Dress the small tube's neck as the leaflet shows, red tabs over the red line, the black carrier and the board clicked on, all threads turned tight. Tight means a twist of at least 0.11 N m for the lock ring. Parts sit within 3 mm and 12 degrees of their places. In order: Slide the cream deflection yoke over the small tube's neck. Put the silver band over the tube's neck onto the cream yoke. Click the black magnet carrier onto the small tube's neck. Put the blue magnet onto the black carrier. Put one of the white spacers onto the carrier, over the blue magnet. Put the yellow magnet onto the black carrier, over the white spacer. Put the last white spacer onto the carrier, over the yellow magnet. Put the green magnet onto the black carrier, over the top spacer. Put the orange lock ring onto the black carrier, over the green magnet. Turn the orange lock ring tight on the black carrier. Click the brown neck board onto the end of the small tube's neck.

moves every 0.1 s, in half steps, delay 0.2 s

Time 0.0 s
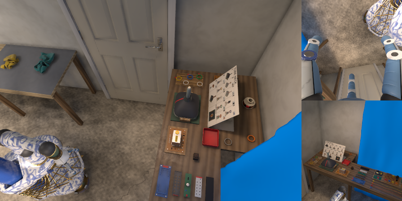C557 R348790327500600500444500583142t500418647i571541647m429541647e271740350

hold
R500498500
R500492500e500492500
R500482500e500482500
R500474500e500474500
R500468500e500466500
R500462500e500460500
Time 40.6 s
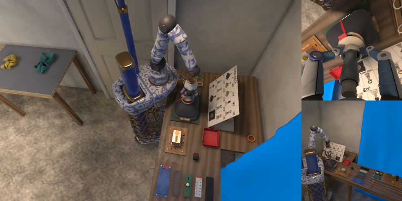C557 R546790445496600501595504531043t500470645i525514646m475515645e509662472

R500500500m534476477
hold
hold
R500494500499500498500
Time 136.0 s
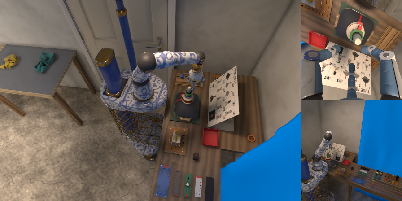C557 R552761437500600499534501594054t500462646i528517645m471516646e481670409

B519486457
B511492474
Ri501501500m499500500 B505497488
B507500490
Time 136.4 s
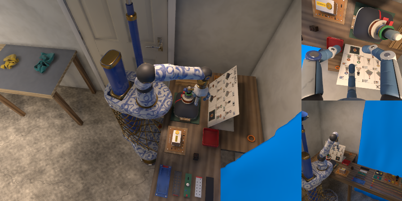C557 R555761410500600500549500587059t500462647i532518646m468519646e480670394

B516499480
B526498467
B533497456
B538496450
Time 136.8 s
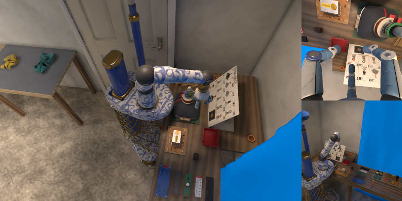C557 R556760403500600499553501585060t500462647i533519646m467519646e481670390

B540495446
B540496447
B536496451
B531497458
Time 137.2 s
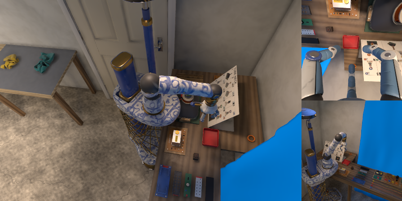C557 R563761379500600499565500576060t500462647i533519646m467519646e486670377

B523498468
B514499481
hold
hold
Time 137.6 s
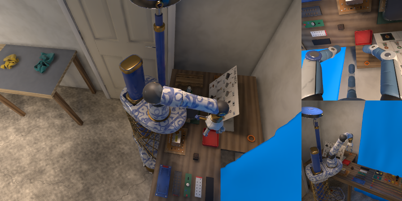C557 R565761358500600500574500567060t500462647i533519646m467519646e489670366

hold
hold
hold
hold
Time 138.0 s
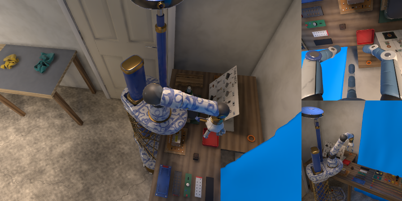C557 R565761356500600500575500566060t500462647i533519646m467519646e489670365

R535504508
R570510514499498498500
R592516519499496498500
R597518519
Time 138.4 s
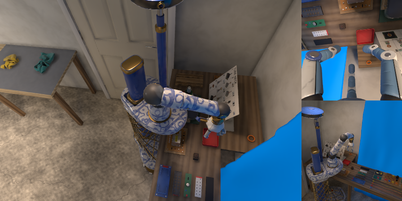C557 R567761357500600500575500566060t500462647i533519646m467519646e492671364

R600520520501498497500e591542467
R600524520500496496500e586546472
R600528520e588546482
R598528521498496496500e589548492
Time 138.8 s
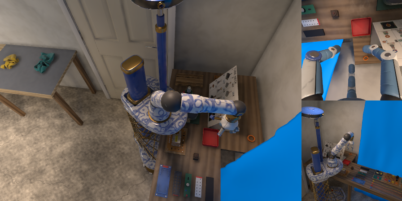C557 R588765361500600500573500568060t500462647i533519646m467519646e510677358

R598532521498496496500
R597536519500496496500
R595542520500496496500
R592546519498498495500
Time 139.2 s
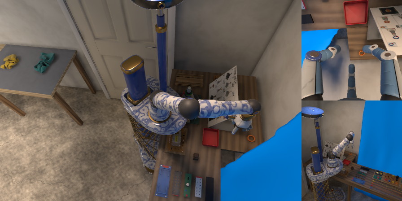C557 R609771365501600499571500570060t500462647i533519646m467519646e530688355

R589552516498498495500
R585558518500496496500
R580564516500496496500
R577570513498496495500
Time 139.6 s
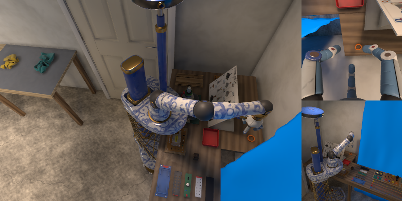C557 R629781369503600499570499572060t500462647i533519646m467519646e548702360

R569578512498496495500e556584531
R560584512500496496500
R548590509500496496500
R538596507
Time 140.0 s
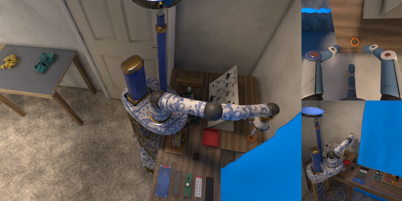C557 R645796373504600499567498574060t500462647i533519646m467519646e562719367

R528600503498498496500
R518598501498498496500
R509582500498498496500
R504558498
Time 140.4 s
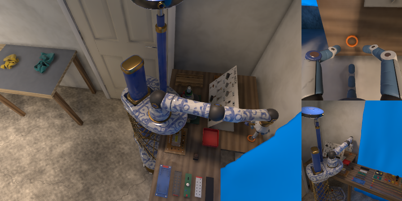C557 R653816374505600499565497576060t500462647i533519646m467519646e570736375

R501532497
hold
hold
hold
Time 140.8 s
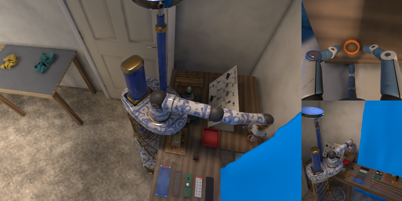C557 R654830374507600498565497576060t500462647i533519646m467519646e572746378

R500512500
R498524501
R498532501
R500532500
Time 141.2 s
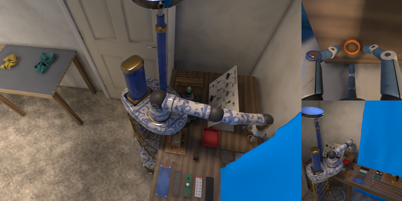C557 R654831374507600498565497576060t500462647i533519646m467519646e572746378

R501532502
R503528501
R500516500
R500504500
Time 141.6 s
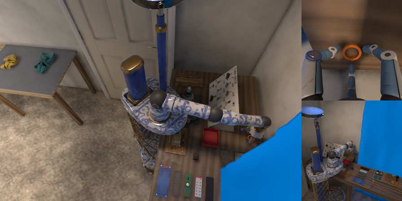C557 R654838374507600498565497576060t500462647i533519646m467519646e572752381

hold
Rt500503500i498499500m502499500
Rt500505500i496498500m504498500
hold
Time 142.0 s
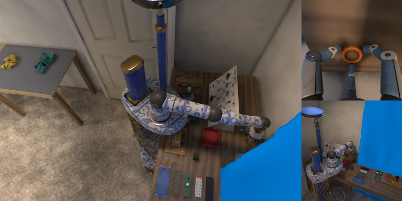C557 R654839374507600498565497576060t500462647i533519646m467519646e572754382

R501502502503500501500t500505500i496498500m504498500
Rt500505500i497498500m504498500
Rt500505500i497498500m504498500
Rt500503500i497498500m501499500
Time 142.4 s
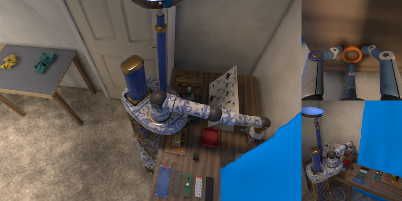C557 R654839374506600499565497576051t500467647i529517646m471517646e573755383

R500502500t500503499m502498499
hold
R500500500m503498499
R500498500i498499499
R500486500
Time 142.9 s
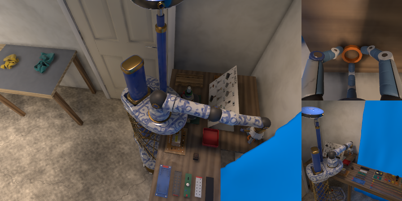C557 R654839374506600499565497576048t500468647i528516647m472516646e573755383

R500472500
R500464500
R500466500
R500480500
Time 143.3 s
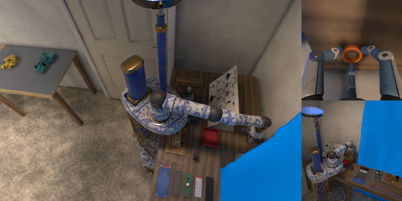C557 R654837374506600499565497576048t500468647i528517646m472516646e572752381

R500492500
hold
hold
R478476486
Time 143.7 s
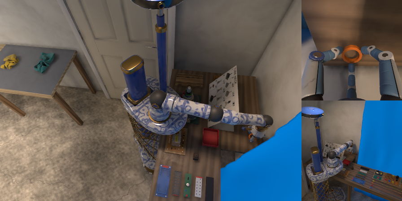C557 R655832374506600499565497576048t500468647i528517646m472516646e572748380

R456452472e464420416
R436434461e450408406
R431428464501498502500
R427420470500498504500
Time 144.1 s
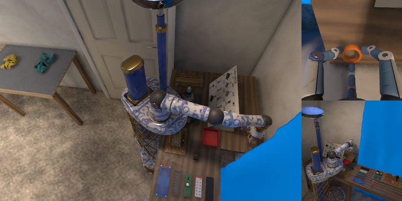C557 R649826370507600499565496576048t500468647i528517646m472516646e569740371

R425418475
R424418484502500504500
R426418492502500504500
R428416500e438426480
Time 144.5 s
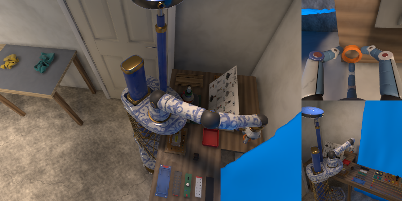C557 R633809364506600499564497577048t500468647i528517646m472516646e556719357

R427416509501500506500
R430416519
R434416528
R436418538502500504500
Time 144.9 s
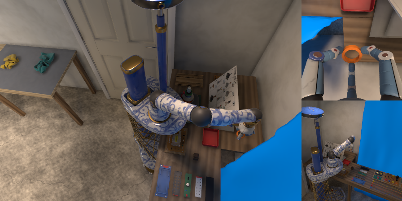C557 R618792365504600499565498576048t500468647i528517646m472516646e542702353

R438420546502500505500e447440520
R443422553e450446525
R444424556500500504500e453448532
R452434557500500504500
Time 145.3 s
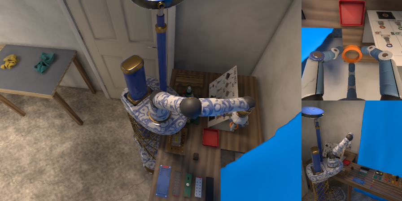C557 R604774374503600500565499576048t500468647i528517646m472516646e529687356

R460446551
R477468531
hold
R500498500
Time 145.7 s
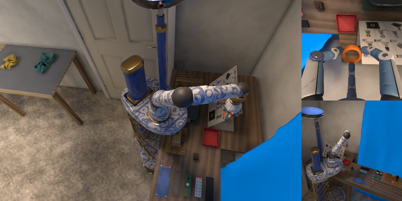C557 R595761385501600499565500576048t500468647i528517646m472516646e520677364

hold
R501500502501500502500t500502499m503499499
R500500500
B496501500
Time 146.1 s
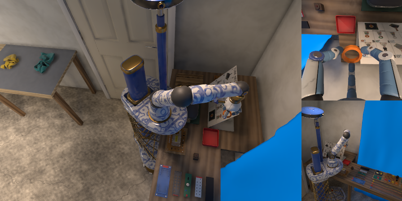C557 R595761386501600500565500576048t500468647i528517646m472516646e519676364

B485502499
B471505499
R496496506 B457507499
B448509498
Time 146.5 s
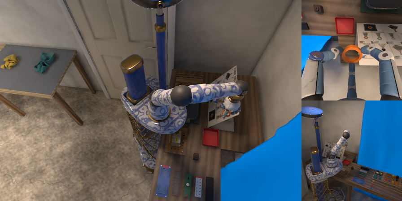C557 R593761389500600500565500576048t500468646i528517646m473516646e518676366

B445509498
B446509498
B451508498
B463506498
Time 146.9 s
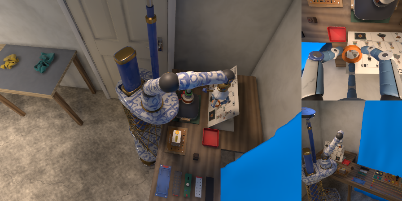C557 R580761408500600500565500576048t500468646i528517646m473516646e507676384

B478504499
B491502500
B493504500
B486510499
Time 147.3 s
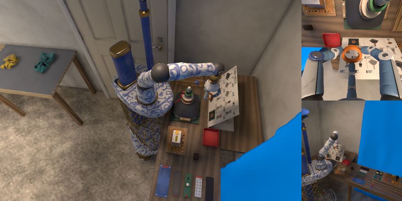C557 R572761420500600500566500576048t500468646i528517646m473516646e497676398

B477517498
B471521498
B470521498
B472520499
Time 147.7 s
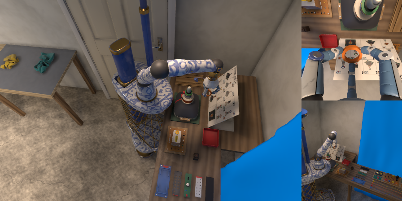C557 R572761428500600500566500575048t500468646i528517646m473516646e496676405

R499500498 B477516499
B485511499
hold
hold
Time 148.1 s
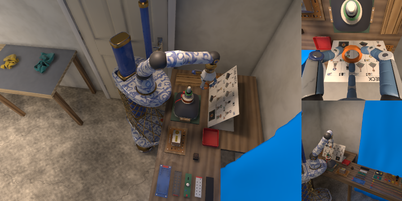C557 R570761441500600500566500575048t500468646i528517646m473516646e495676419

hold
hold
hold
hold
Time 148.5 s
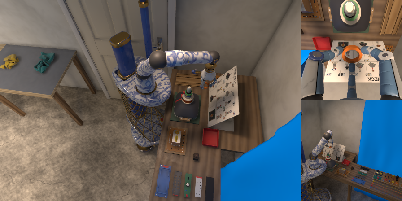C557 R570761441500600500566500575048t500468646i528517646m473516646e495676421

R497498499500496500500
R484488503501480502500
R469476503503462501500
R455470503503446503500
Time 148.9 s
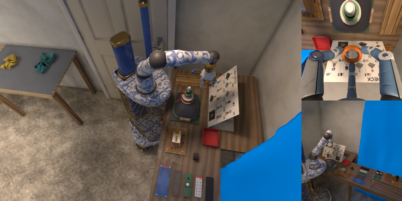C557 R570760441500600500564500577048t500468646i528517646m473516646e494676421

R452470505503436503500i497499499m502498500
R454474506503434503500e465512467
R456480505505434502500e471520461
R458488504506432504500
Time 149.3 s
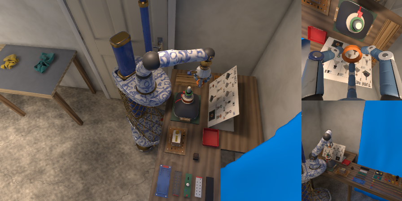C557 R560754443498600502527499596048t500468646i528517646m472516646e487675418

R462496504506432504500
R469504503507432501500
R472514502507432501500
R477524502507432501500
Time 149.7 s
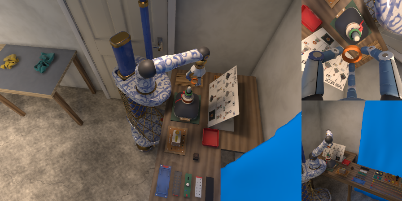C557 R552752444495600505477494597048t500468646i527517646m472516647e481680410

R481532502509434500500
R486542502509436500500
R491548500508442498500
R496550502506460499500
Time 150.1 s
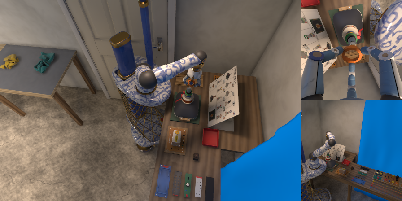C557 R547758444492599508433489573048t500468646i527517646m472516647e481689400

R498544501502482499500e514530483
R500526500
R500508500
R498502501500500500500
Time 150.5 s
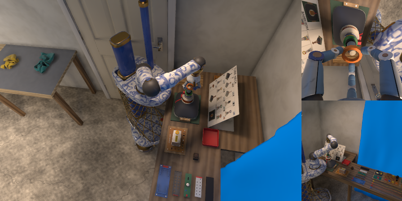C557 R546768444491599509417487554048t500468646i527517646m472516647e484698394

R500500500
hold
hold
R498516501i498498500m503498499
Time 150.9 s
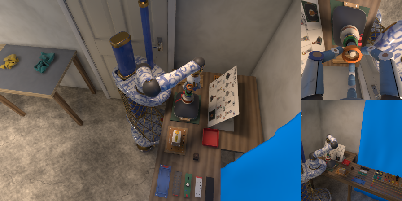C557 R546769444491599509417487554048t500468646i527517646m472516647e485698394

R498534501502500499500
R500540500503500501500
R498536501503502501500
R498522501
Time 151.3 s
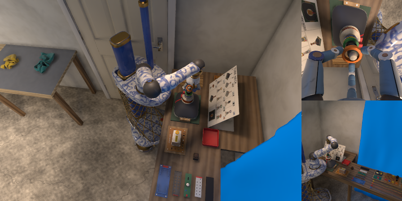C557 R546774444491599510417487554048t500468646i528517647m472516647e485700393

hold
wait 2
R500502500
R500504500498498501500
R502506499
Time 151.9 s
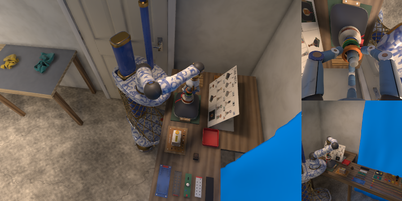C557 R546777445490599510418486555048t500468646i528517647m472516647e486702392

R502506499
R497504499
hold
R496500502
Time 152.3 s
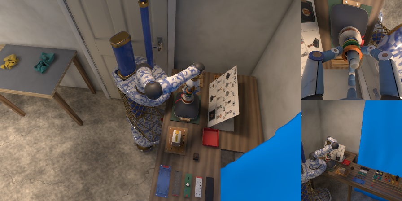C557 R546779444490599510417486554048t500468646i528517647m472516647e487702393

R498502501
R498504501
R500504500499500498500
R500504500499500494500
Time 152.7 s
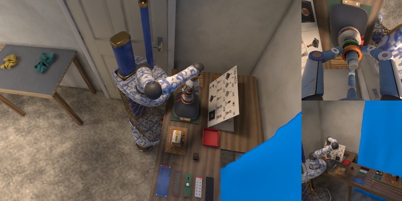C557 R545779445490599509417486554048t500468646i528517647m472516647e486702392

R498506501498500492500
R498508501498502492500
R498510501498502492500
R498506501498500492500
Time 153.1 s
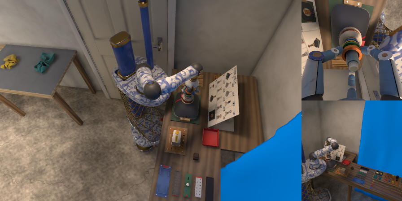C557 R545780445493599509417490554048t500468646i528516647m472516647e485702392

hold
R500500500t500502500m503499499
Ri498498499
hold
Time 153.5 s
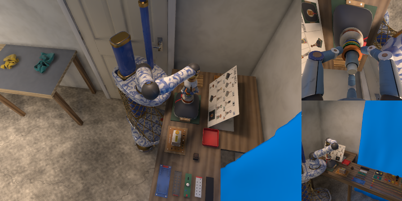C557 R545782445498600508417494555048t500468646i528516647m472516647e483701392

Rt500501500i499499500m501499500
Rt500500499i500500501m500499500
Rt500499500i501501500m499500500
Rt500498500i501501500m498501500
Rt500497500i502501500m498501500
Ri502501500m498501500
Rm498501500
Rt500499500
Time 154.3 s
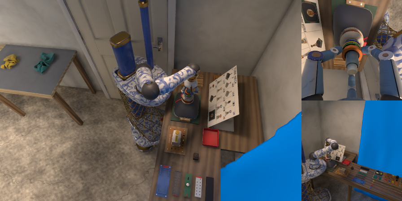C557 R545782445498600508417494555053t500466646i530518647m470517647e483701392

R500500500499480498500
R498498501496446495500e508524488
R498498501495422494500
R498498501493414494500
R498498501493414494500
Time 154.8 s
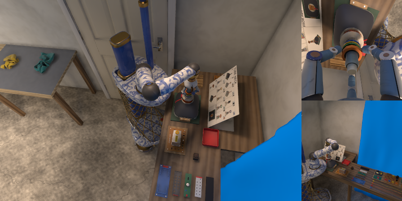C557 R545782445499600506408496539056t500464646i531518647m469518647e484704391

R499498503492414497500
R498498501495434498500e512524492
R500498500497468499500
hold
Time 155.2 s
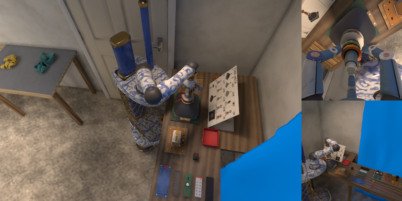C557 R544781445500600501403500476056t500464646i531518647m469518647e486709389

R500500500500500500500
hold
R500500500t500504500i495497500m505497500
hold
Rt500504500
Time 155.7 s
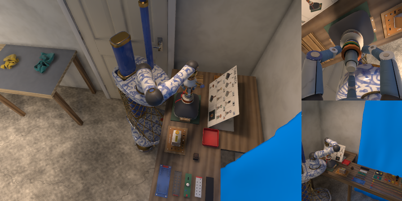C557 R545781445500600500408500462056t500464646i531518647m469518647e487711388

Rt500499500i495497500m505497500
Rt500503499i495497498m505497498
Rt500510497i488492495m512493495
Rt500517495i481489491m519489491
Rt500517494i479488490m521489490
R500500500500524500500
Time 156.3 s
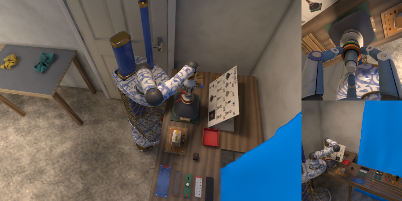C557 R544781445500600500407500462045t500468646i526515647m474515646e487711388

R500500500500568500500m520489491
R500500500500600500500t500514495i481488491m519489492
R500502500501612502500t500511496i484490493m516490493e492456521
R500502500503612501500t500507498i489493496m510493496
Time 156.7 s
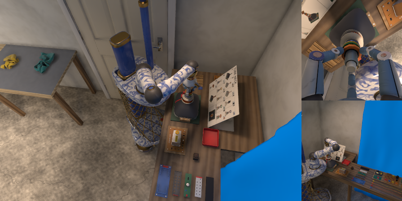C557 R545781445500600500400500494044t500470646i525515646m475515646e486708389

R500502500502612499500t500504499i493496498m506496498
R500502500500614500500
R500500500501612502500t500506498i492495497m508495497e494452536
R500502500501612502500
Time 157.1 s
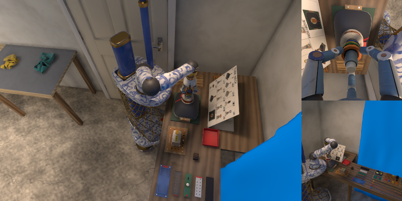C557 R545781445501600500429501570045t500468646i526515646m474515646e484697395

R499502498501612502500t500508498i490494496m511494496
R497502499500610500500t500508498i489493496m512493496e494452545
R497502499502612499500t500509497i488492495m513492495
R497502499502614499500t500510497i487492495m514492495
